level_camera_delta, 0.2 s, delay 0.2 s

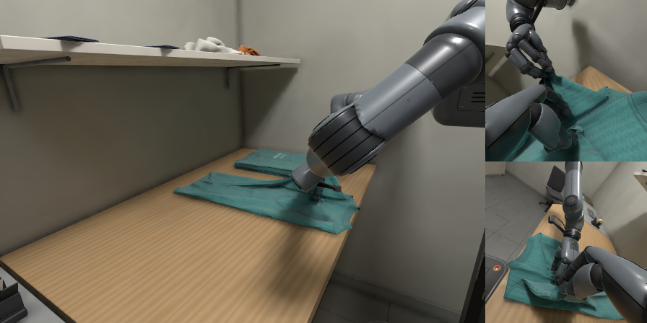R 309 309 939, 3 100 2, -74 3 -67, 0, tips 15 40 125, 24 52 125, 6 52 126, -13 48 121. L 258 416 892, 17 90 40, -33 44 -84, 32, tips 17 -20 124, 26 -69 124, 6 -69 125, -15 -69 121. Base. Camera 1251, -1 31 95, 100 3 0

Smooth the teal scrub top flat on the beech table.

R500500500t508544475i498473486m500485491r500500500 L494480490499500501496t500496499i500499500m500500500r500500500
